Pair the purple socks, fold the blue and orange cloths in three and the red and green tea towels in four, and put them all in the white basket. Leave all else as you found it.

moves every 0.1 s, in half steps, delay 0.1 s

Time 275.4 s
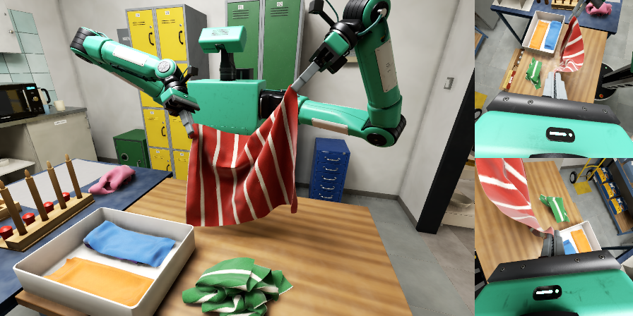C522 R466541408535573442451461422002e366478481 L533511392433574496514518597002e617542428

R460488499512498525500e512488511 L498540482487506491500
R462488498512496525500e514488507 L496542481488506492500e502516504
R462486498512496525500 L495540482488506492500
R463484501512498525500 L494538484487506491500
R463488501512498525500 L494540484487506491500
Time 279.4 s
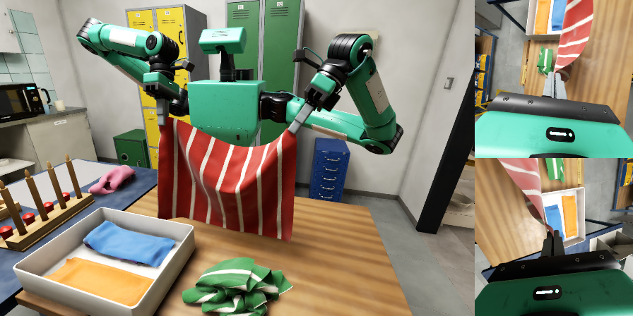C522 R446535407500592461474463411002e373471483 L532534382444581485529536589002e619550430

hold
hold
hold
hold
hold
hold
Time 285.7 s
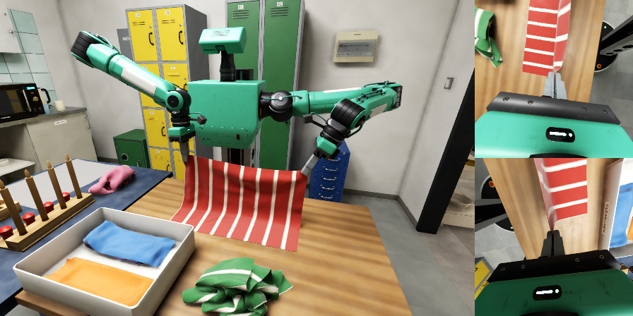C522 R452579446505600493472494404002e370483474 L553578416453588508531507595002e645523477

R513534548512500496500 L513534548511500495500
R513532548511500495500 L514532546509500497500
R510528541509500497500 L510528541509500497500
R508524535509500497500 L508522535509500497500
R506518526507500497500 L506516526507500497500
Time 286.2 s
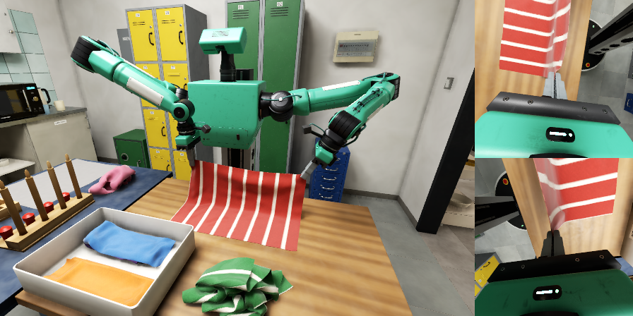C522 R455588457508600503472505404002e372487469 L557587427456588517531497595002e645516482

R504512519504500498500 L505512518504500498500
R501506513 L502504511
L500500507
hold
L499498502
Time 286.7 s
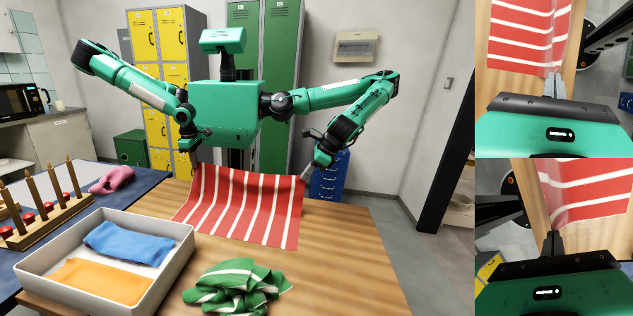C522 R456591461509599506472508404002e372489467 L558590431457588520531493595002e644514483

hold
hold
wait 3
R496498495503500499500 L496496495503500499500
R492498487 L493496485504500498500
R490500476506500499500 L490496476505498496500
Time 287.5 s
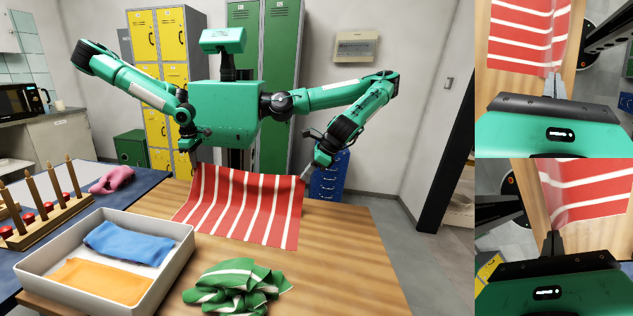C522 R456591461509599507472509404002e372489467 L558590431457588521531492595002e645515483

R487502469507500497500 L487494469506498495500
R486502464509500497500e484522499 L484496463507498493500
R483502461509500497500e487522498 L482498459510498492500
R483504457507500497500 L482500456509498494500
R485508458504500498500 L482502456508498496500
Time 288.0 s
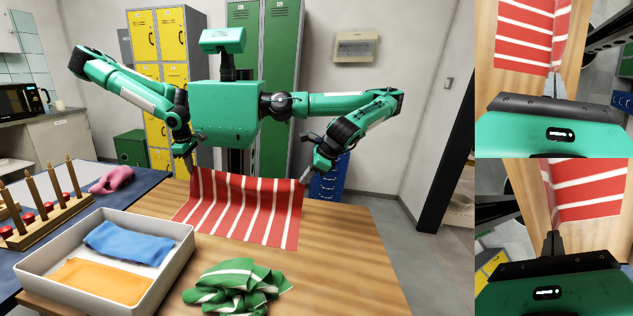C522 R453592451511598514472517405002e367495467 L554590420462588527529483594002e643537467

R484510460503500499500 L482508459508500496500
R484514463 L484514460507500497500
R486518464501500498500 L486520461505500496500
R486520464501500498500 L487522462505500496500e469550457
R486522464503500499500 L484524463507500497500
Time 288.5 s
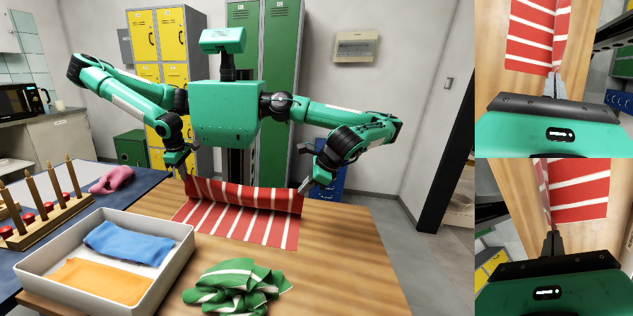C522 R449595440512598516472519406002e366500465 L551593410464587532528477593002e637553457

R488522465 L484524463506500499500
R487524467 L486526464506500499500
R487526467e507520486 L488526465504500498500
R487528469e507520486 L488530465504500498500
R489528470e509524484 L487530467504500498500
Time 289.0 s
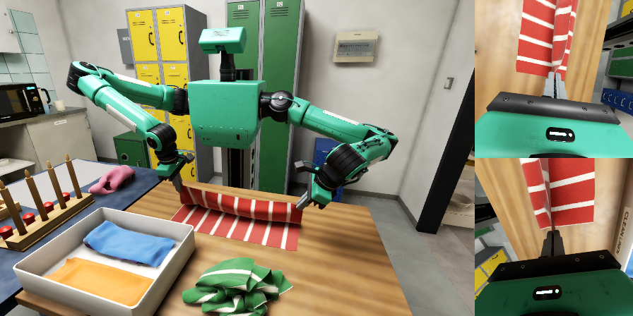C522 R446602430512598518472521406002e367506461 L547600399465586538527471592002e629563447

R489530470e505526486 L488532468504500498500
R489532470e509526484 L489534470504500498500
R489534473 L490536472504498498500
R491536474 L489538473
R491536477 L490538476501500498500
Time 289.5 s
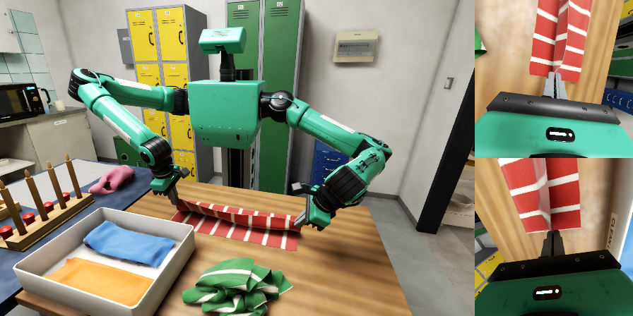C522 R443611422512598518472521406002e369512458 L544610390466584541527466590002e621571440

R493536478 L490538479
R492532483 L491536482
R495528487 L493532485
R497520491 L497522491
R498514496 L498514496
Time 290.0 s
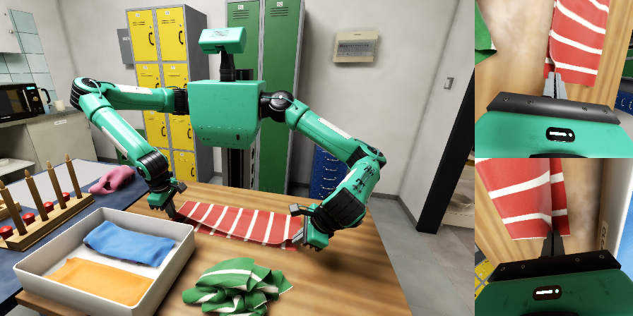C522 R442620416512598518472521406002e371519455 L542620384467584542527465590002e615576437

R497506498 L498506499
hold
hold
hold
R499494502500500500518 L497494501500500500517
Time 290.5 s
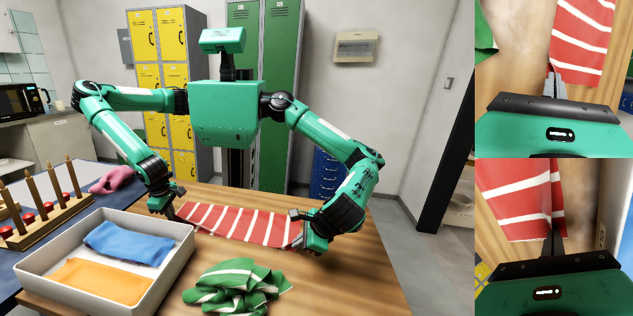C522 R441622415512598518472520406002e371521454 L542622383467584542526465590003e614577436

R498488499 L497490498
R498486496 L496484495
R496486495 L496484495
R498490496 L497488498
hold
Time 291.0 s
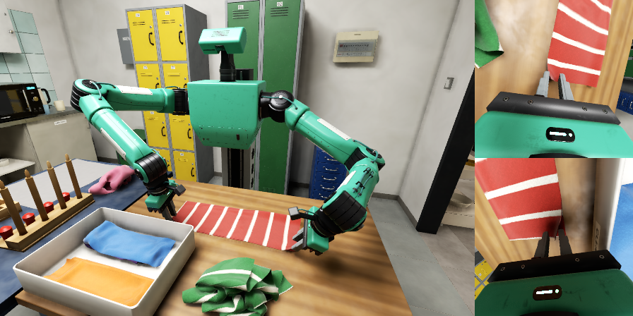C522 R441620414512598518472521406020e371520454 L542620382467584542527465590020e613576435

hold
hold
R496486499 L499488497494500498500
R496472495497500501500 L497478493491502496500
R496462492494504501500 L492466490487500494500
R498458492493510503500e504470505 L488464492485494490500
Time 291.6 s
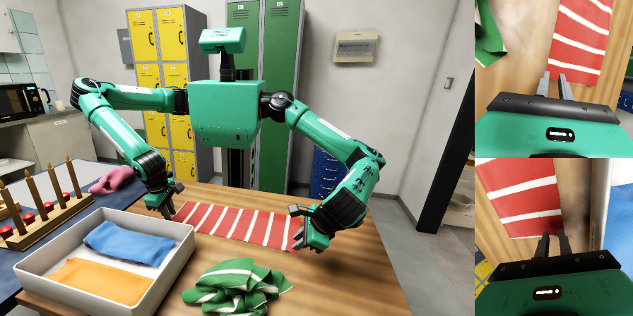C522 R441617413512598517472520406020e371518455 L542617381468586540527468591020e614575435

R503462492497518505500e508468503 L485464504487482486500
R511468495498526506500e514474497 L482468519490472486500
R518474498499532504500e519476494 L477474533492466487500
R523478499499530504500 L476478539492468487500
R514486500501520503500 L483486527496480492500
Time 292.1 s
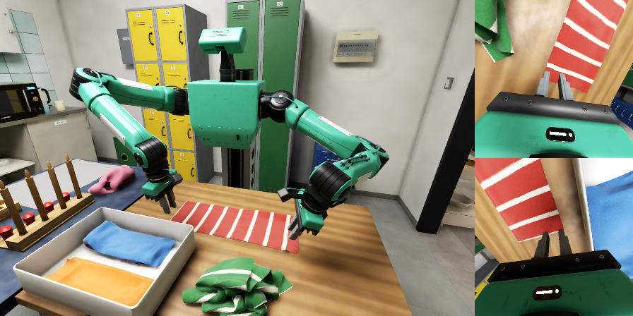C522 R443608411511599512455516412020e373510456 L537609383473593525506476597020e616572436

R506494502
L498498503
L498498503500500500500
hold
R501498503499502502540 L498496506498498499540
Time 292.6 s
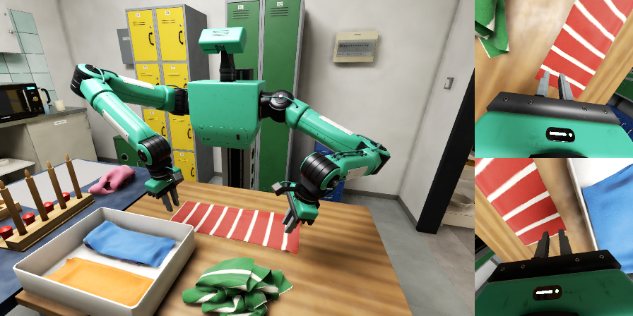C522 R445606410511599511447515417020e375508455 L535608386474594521496478597020e618571437

R514492500498512503540 L487490525496486495540
R529486500499524504540 L475486546492474490534
R536486501499532504521 L471486556492468487500
R537490499499534504500 L470490557492466487500
R537494496499534504500 L471492553492466487500
